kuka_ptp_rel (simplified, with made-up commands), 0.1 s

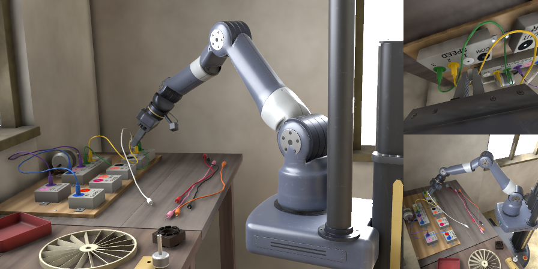R joints 22 53 61 37 41 -63, 716 -176 89, 59 18 -79, -30 95 0, 10. Torso joints 428. Base. Camera -314 1203 458, 48 -86 -20, -88 -48 -4

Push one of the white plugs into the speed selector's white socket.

GRIP(0.4)
